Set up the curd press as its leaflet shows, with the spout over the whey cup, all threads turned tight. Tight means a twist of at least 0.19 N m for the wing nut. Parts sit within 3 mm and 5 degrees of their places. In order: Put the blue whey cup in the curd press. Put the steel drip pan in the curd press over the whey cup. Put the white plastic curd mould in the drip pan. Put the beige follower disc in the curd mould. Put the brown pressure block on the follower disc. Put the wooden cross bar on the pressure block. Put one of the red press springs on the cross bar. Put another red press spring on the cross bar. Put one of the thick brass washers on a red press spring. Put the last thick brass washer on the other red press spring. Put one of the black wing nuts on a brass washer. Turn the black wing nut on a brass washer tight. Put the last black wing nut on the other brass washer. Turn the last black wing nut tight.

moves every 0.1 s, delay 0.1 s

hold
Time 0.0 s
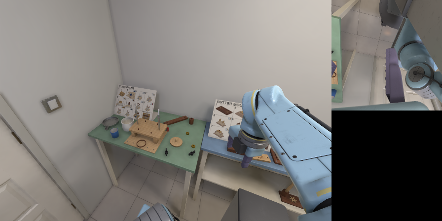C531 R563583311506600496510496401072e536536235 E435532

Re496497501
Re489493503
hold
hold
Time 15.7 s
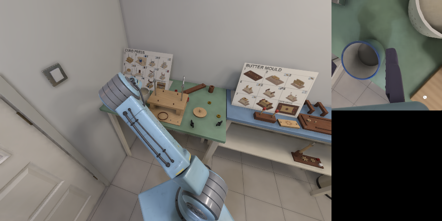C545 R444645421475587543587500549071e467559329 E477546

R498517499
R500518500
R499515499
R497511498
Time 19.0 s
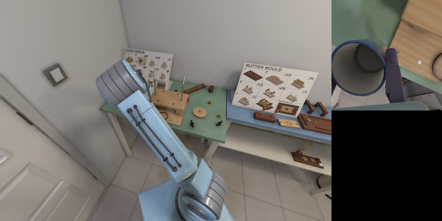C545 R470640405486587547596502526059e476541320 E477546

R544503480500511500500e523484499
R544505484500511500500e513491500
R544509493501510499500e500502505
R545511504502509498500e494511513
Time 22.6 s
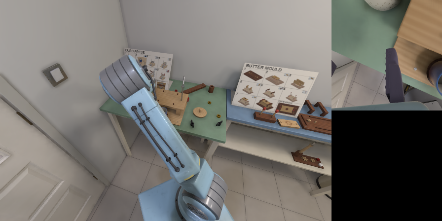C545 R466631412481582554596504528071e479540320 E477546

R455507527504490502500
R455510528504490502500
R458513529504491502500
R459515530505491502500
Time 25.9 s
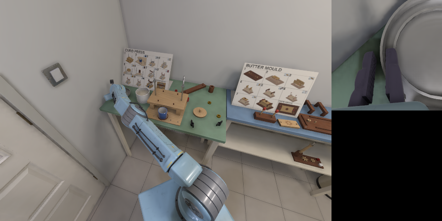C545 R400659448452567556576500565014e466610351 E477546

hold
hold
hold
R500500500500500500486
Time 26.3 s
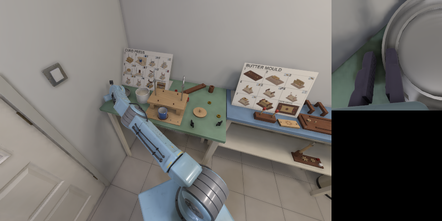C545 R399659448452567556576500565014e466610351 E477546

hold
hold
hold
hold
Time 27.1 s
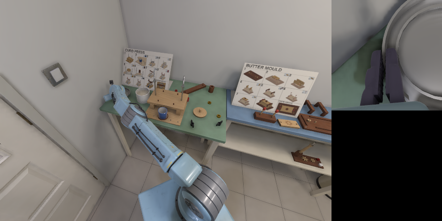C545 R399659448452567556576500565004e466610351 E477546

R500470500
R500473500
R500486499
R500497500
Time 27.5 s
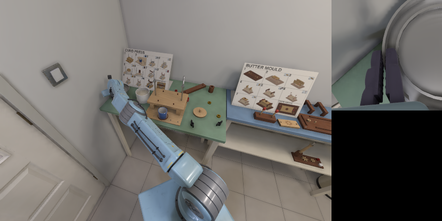C545 R399648448452567556576500565004e466603350 E477546

hold
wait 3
R499500499
hold
hold
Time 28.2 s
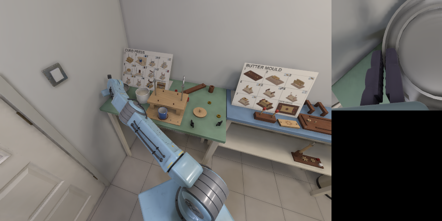C545 R399648448452567556576500565004e466603350 E477546

hold
R506494495
R511489488501501499500
R513486484
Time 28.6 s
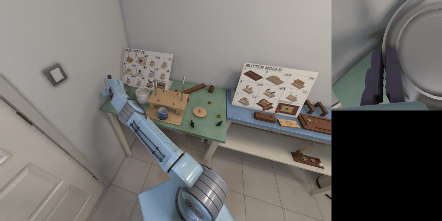C545 R401647447452567556576500565004e463595346 E477546

R513489485500501499500
R517486483500502499500
R522480476500502498500
R526476471500502498500
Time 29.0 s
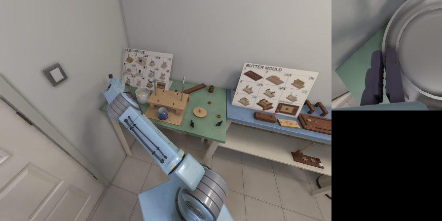C545 R406642440453567558577499564004e462582340 E477546

R529474468500503498500
R530473467500503498500
R530473466500503499500
R532474468500503499500
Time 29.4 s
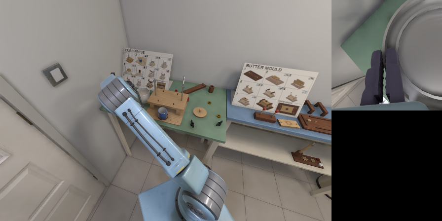C545 R419629425457568560580497560004e469553327 E477546

R532474467500503499500
R532474468501503499500
R534477469501503499500
R537480470500504499500
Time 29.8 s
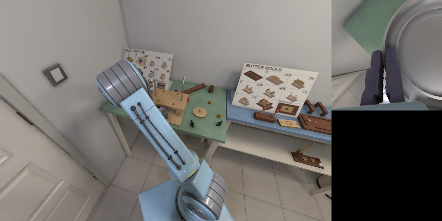C545 R433618411460568562582496557004e480536315 E477546

R540483472499505499500
R543488474499505500500
R546494478500506501500
R547501483500506501500
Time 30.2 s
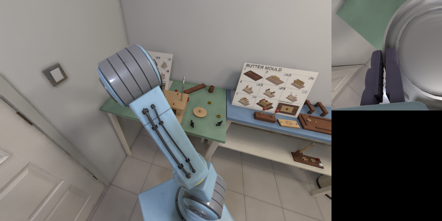C545 R451612399464568564586497551004e487526302 E477546

R549507490499507502500
R549512500499507502500
R547516512500507502500
R541519523501506501500
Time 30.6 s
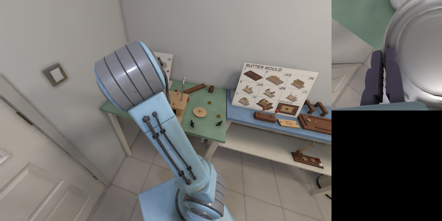C545 R469615395468568566590500544004e488525301 E477546

R533520533501505500500
R525520539501504499500
R522520543501504499500
R518520540
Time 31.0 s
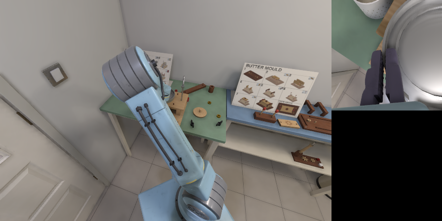C545 R485625411473567569593501536004e484536320 E477546

R513521529501502499500
R508520517
R503511507
hold
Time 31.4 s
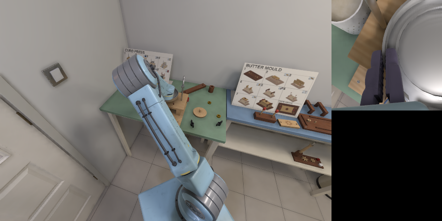C545 R491634422475567570594500534004e482544330 E477546

R500499500500500500500
hold
R500499500
hold
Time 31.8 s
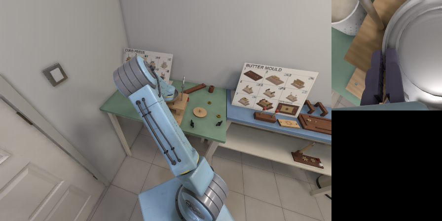C545 R491634422475567570594501534004e482544330 E477546

hold
R500504500
R500510500
R500512500
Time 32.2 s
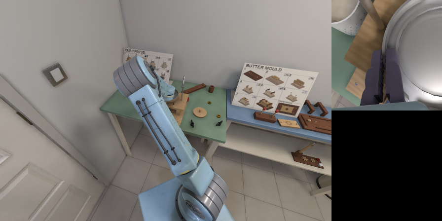C545 R491634422475567570594501534004e482545330 E477546

R500511499
R500508499
hold
hold
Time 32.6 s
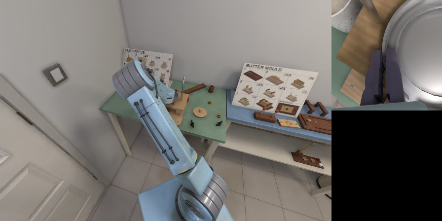C545 R490640422475567570594500534004e480548333 E477546

R501500500500500500510
hold
hold
hold
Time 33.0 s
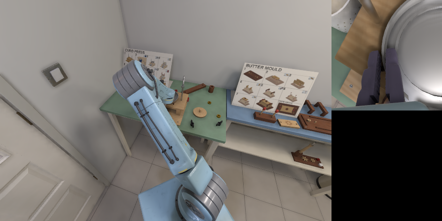C545 R491640422475567570594501534016e480548333 E477546

hold
R500496500
R501491501
R502484501
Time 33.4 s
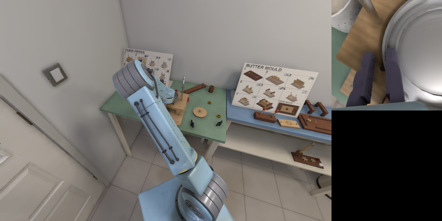C545 R491638422475567570594500534016e480548332 E477546

R501478500
R489476492498500499500
R473479483495499497500
R464487482494499497500
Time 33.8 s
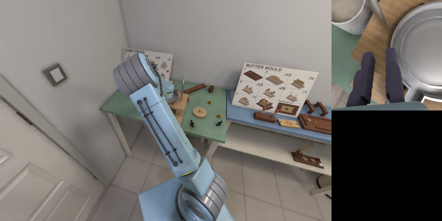C545 R486628419476570567594500534016e484539325 E477546

R464495489493500497500e500491487
R466501496493501498500e495500494
R470503508495501498500e489510503
R474507519495500498500e483519512
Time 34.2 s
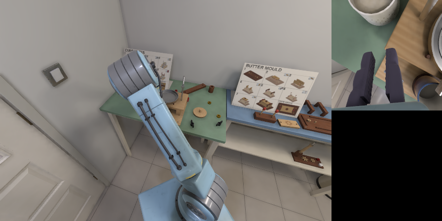C545 R471627417479576561594500534016e482538322 E477546

R475509528494500499500e477528517
R475509533494500499500
R475509537494500498500
R476509540495500498500
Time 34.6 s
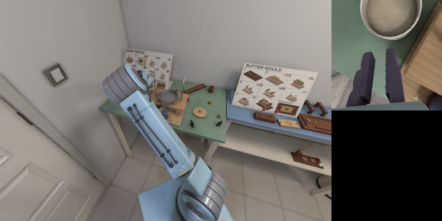C545 R460632431481582554594500534016e472554330 E477546

R478508539495501499500
R480507537495501499500
R483506533496500499500
R489504520
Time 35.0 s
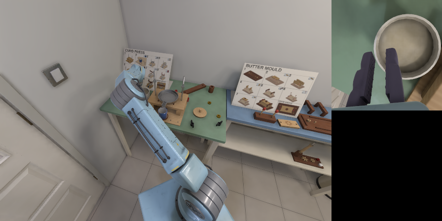C545 R451635447484587547594499533016e471572344 E477546

R497502507
hold
R500499500500500500500
hold
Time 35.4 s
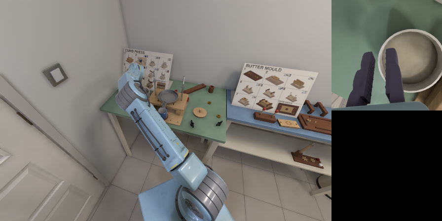C545 R450636449484587547594500533016e471575346 E477546

hold
R498506489500500500505
R497513480
R497516484
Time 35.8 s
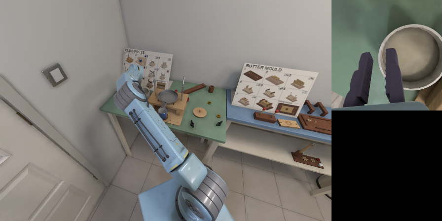C545 R450638444484587547594500533021e469572342 E477546

R499518495
R500519499
R499517499
R497512499
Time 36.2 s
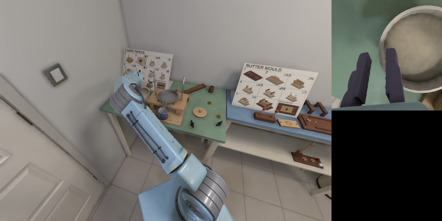C545 R449645443484587547594500533021e467574342 E477546

R495508499
R495503498
hold
hold
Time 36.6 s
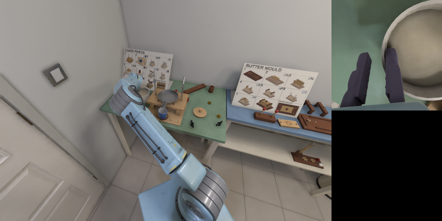C545 R448648442484587547594500533021e466576342 E477546

R500500500500500500479
hold
hold
hold
hold
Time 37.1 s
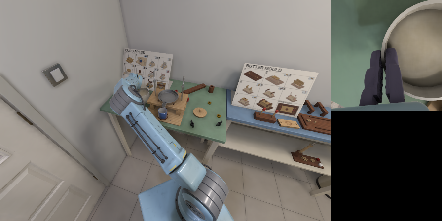C545 R448648442484587547594500533004e466576342 E477546

hold
R500499500
R500494500
R500486500
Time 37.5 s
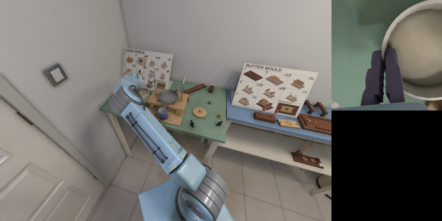C545 R448648442484587547594500533004e466576342 E477546

R500473500
R500466500
R500476499
hold
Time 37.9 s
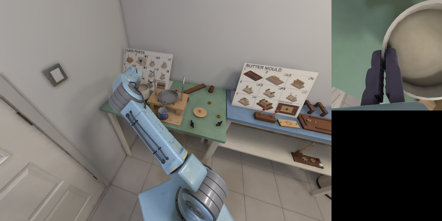C545 R447637442483587547594500533004e468571340 E477546

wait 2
R501498500
R501498500
R501497500
R501498500
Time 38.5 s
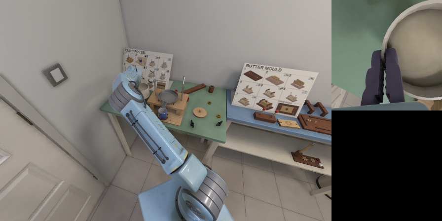C545 R448637442483587547594500533004e468571340 E477546

hold
hold
hold
R503477502
R506455506
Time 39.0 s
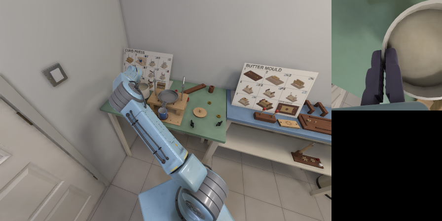C545 R448637442483587547594500533004e468571340 E477546

R509444507501501499500
R508447507
R507449508500501499500
R507448507500501499500
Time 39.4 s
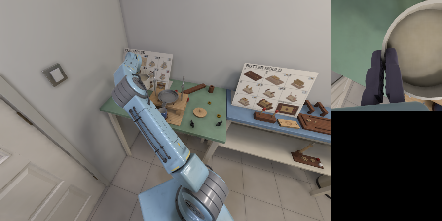C545 R451613445485587547595500532004e475563342 E477546

R507448507501501499500
R509448506
R513450504501501499500
R517451501
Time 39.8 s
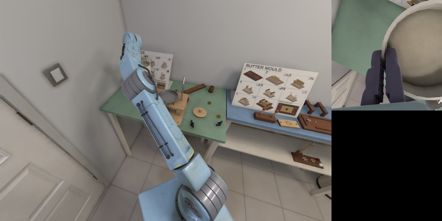C545 R454593448486587547595499531004e481561346 E477546

R522454494500502500500
R529459489500503500500
R534468483
R538477479500502500500
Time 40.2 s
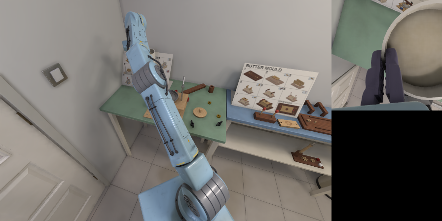C545 R464574446487587548596499527004e490555346 E477546

R541487475500503500500
R543495472500504500500
R542505471500504500500
R539514473500503499500
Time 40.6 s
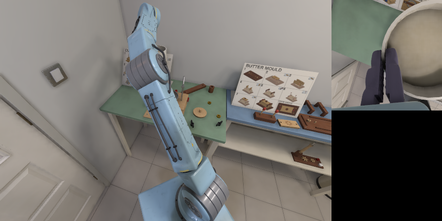C545 R484568434488587549597501523004e492536327 E477546

R531528478500503499500
R523539483500503499500
R513546490
R505549496500501499500
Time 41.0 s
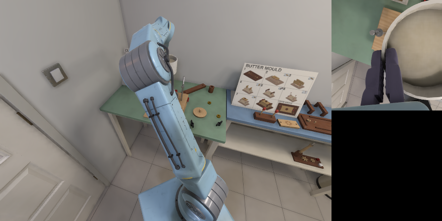C545 R495580426490587549598501519004e492532320 E477546

R500551498500501499500
R498550500500502499500
R497549500
R497548500500501498500
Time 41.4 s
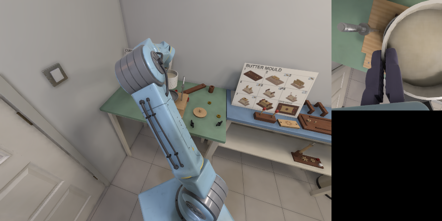C545 R496605425491587549598500517004e487537324 E477546

R499541500
R499532500
R500517499
R500505499
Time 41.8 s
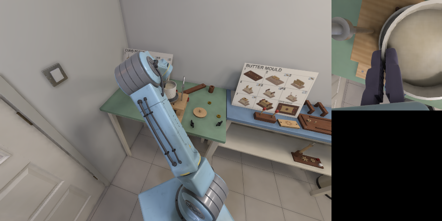C545 R495622426492587549599499517004e485541329 E477546

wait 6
R500499499
hold
hold
hold
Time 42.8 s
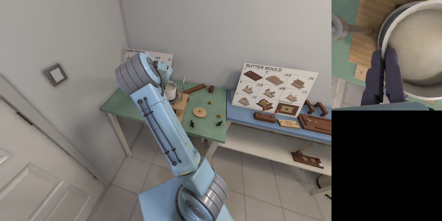C545 R495623425492587549599499517004e485542329 E477546

R500505500
R501510500
R501511500
R500507499
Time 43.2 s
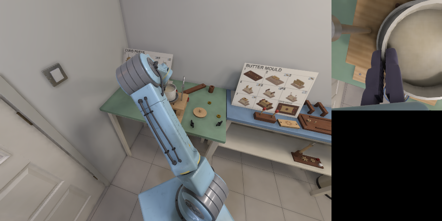C545 R495626426492587549599499517004e485543330 E477546

R500503499
hold
hold
R501500500500500500510
hold
